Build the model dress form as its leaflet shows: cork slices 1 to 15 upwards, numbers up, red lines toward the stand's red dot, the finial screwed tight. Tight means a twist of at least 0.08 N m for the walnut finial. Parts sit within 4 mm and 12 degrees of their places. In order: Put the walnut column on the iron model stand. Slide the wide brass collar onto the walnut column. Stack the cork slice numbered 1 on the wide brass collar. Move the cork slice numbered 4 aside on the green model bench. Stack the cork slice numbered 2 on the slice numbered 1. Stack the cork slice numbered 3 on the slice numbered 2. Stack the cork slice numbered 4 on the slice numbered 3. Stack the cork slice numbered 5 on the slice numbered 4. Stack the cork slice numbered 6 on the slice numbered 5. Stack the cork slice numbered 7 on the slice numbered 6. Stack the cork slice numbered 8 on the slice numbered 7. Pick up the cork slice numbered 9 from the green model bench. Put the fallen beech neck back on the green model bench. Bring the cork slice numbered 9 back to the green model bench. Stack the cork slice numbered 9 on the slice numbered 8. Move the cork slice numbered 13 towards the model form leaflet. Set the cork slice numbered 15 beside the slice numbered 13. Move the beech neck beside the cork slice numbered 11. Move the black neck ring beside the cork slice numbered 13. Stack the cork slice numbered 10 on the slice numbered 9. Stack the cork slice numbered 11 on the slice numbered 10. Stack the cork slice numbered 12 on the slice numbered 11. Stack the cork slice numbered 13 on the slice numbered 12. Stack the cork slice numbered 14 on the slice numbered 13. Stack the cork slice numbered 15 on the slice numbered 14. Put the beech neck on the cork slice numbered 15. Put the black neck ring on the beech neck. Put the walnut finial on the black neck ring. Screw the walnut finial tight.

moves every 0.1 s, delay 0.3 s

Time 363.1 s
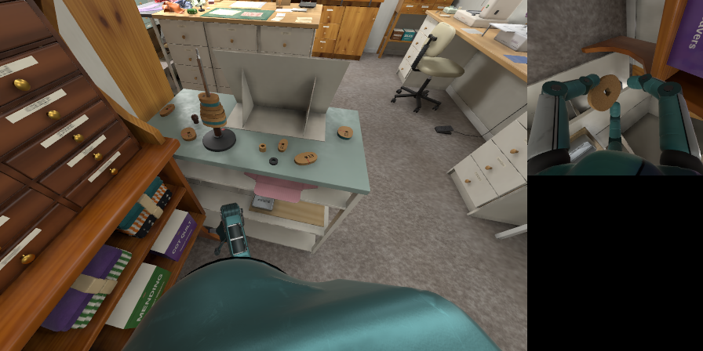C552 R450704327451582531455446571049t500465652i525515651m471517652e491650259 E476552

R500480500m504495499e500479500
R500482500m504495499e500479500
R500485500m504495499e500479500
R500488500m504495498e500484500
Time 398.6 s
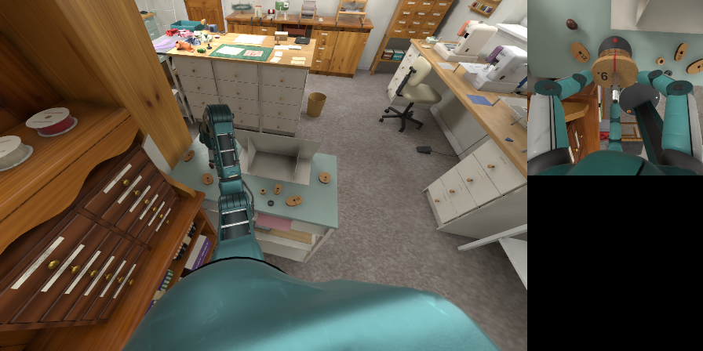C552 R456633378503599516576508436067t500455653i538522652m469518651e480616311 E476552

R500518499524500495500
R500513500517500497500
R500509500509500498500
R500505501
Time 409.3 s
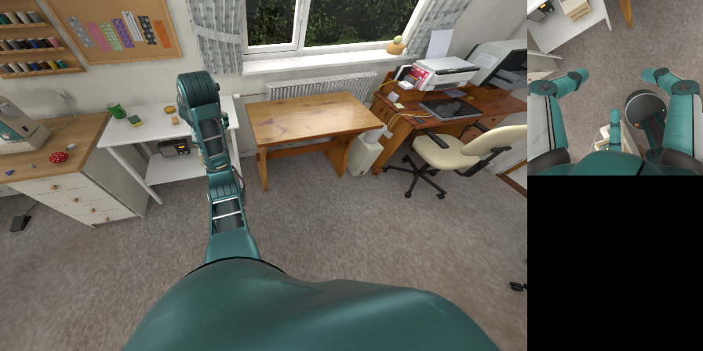C552 R454595371500593536573525436088t500448653i545526652m455526652e473607316 E476552

B564504567
B567504571
B570505573
B571505575
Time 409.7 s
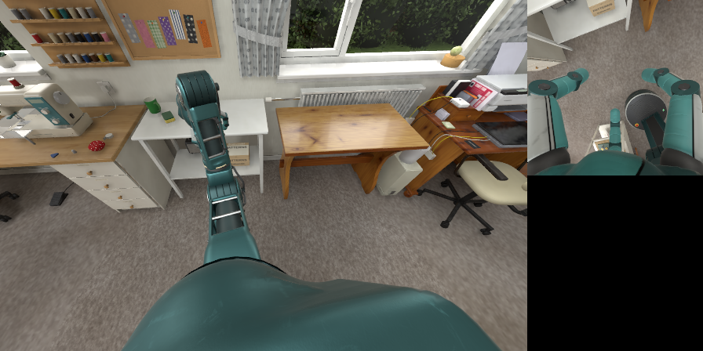C552 R454594371500593536573525436088t500448653i545526652m455526652e473607316 E476552

B571505574
B570505573
B569505572
B566505568
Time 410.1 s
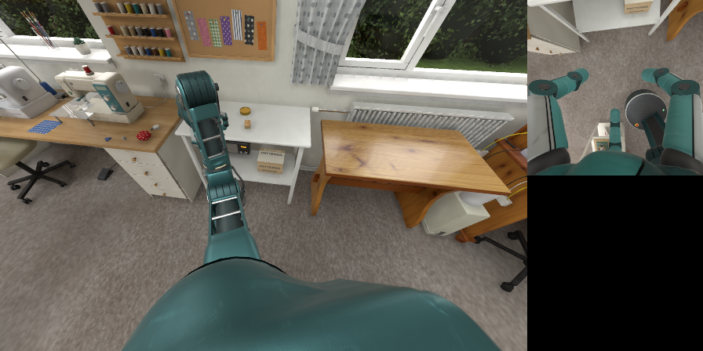C552 R454595371500593536573525436088t500448653i545526652m455526652e473607315 E476552

B562504563
B557504557
B551503551
B544503545
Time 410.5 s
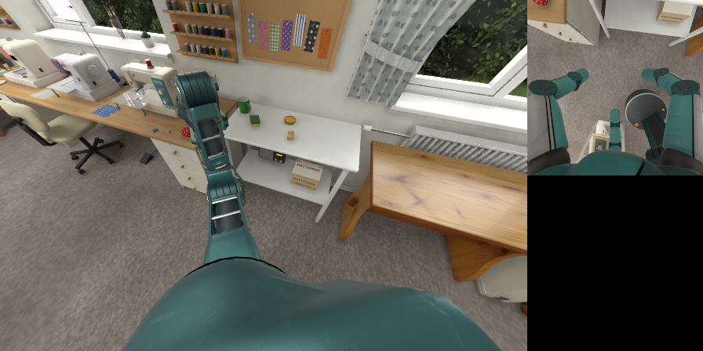C552 R454595371500593536573524436088t500448653i545526652m455526652e470607317 E476552

B536502537
R502499498 B528502528
B520501519
B512501511
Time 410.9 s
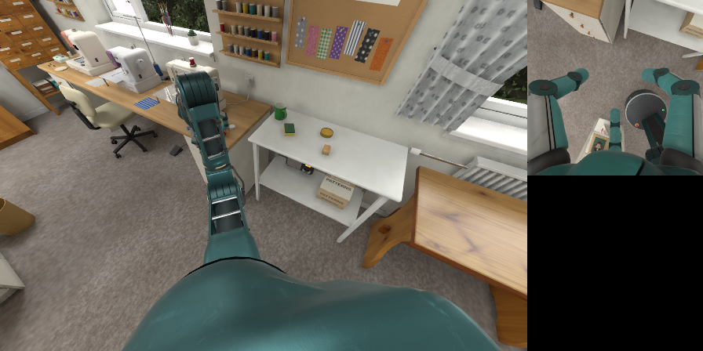C552 R454595371500593536573524436088t500448653i545526652m455526652e474607315 E476552

R503498498
B501501505
B501501510
B502501517
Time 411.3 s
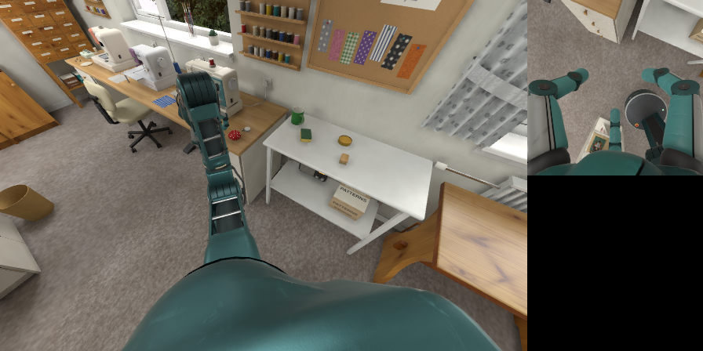C552 R454595371500593536573524436088t500448653i545526652m455526652e474607315 E476552

B503501522
R497501501 B505501526
B506501529
B506501533
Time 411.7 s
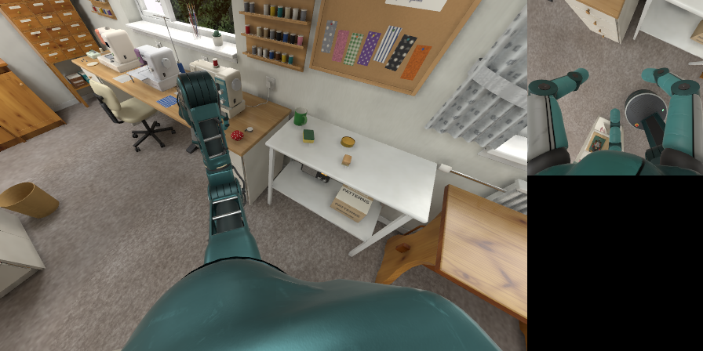C552 R454595371500593536573525436088t500448653i545526652m455526652e474607316 E476552

B507501538
B508501543
B508501547
B509501551
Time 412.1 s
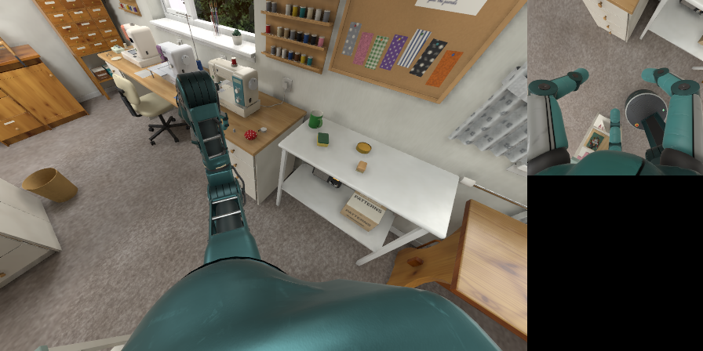C552 R454595371500593536573525436088t500448653i545526652m455526652e474607315 E476552

B510501556
B511502560
R499500500 B511502563
B512502565
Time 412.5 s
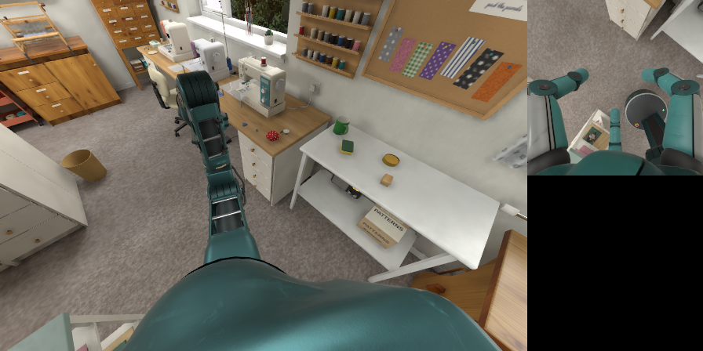C552 R454595371500593536573525436088t500448653i545526652m455526652e472607315 E476552

B513502568
B513502572
B513502574
R499500499 B514502577
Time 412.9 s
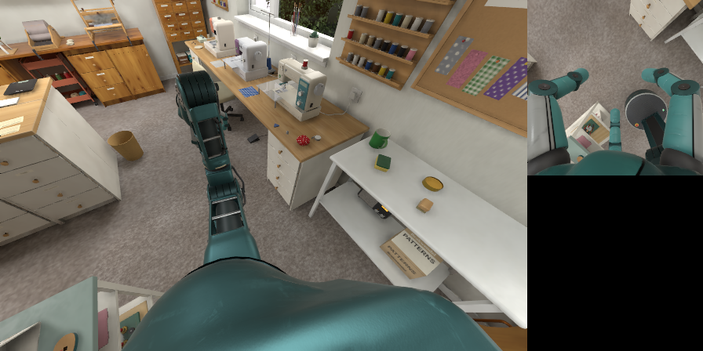C552 R454595371500593536573525436088t500448653i545526652m455526652e474607315 E476552

B514502580
B514502581
B515502583
B515503584
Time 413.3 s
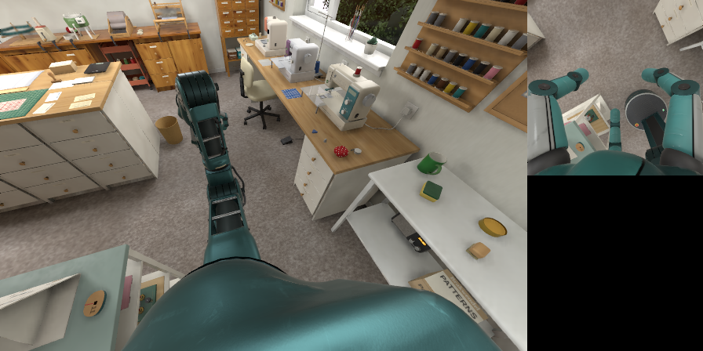C552 R454595371500593536573525436088t500448653i545526652m455526652e473607315 E476552

B515503585
B515503585
B515503584
B515503584
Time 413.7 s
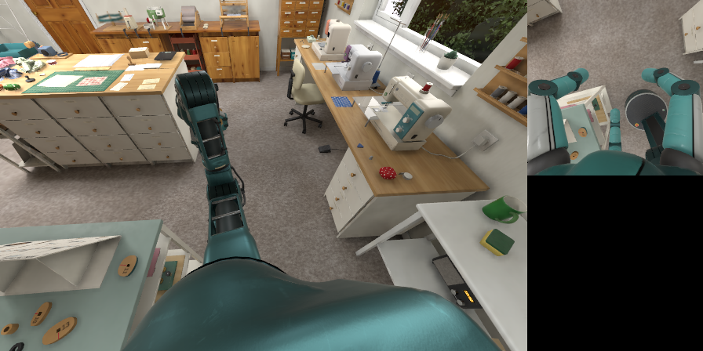C552 R454595371500593536573525436088t500448653i545526652m455526652e473607315 E476552

B515503584
B515503583
B515503583
B515503581
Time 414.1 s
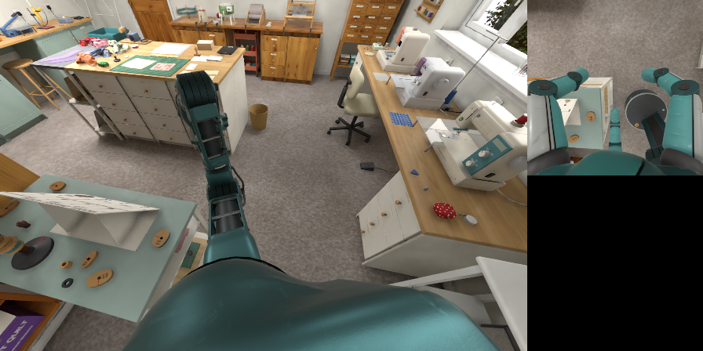C552 R454595371500593536573525436088t500448653i545526652m455526652e473607315 E476552

B514503579
B514503576
B513503574
B513503571
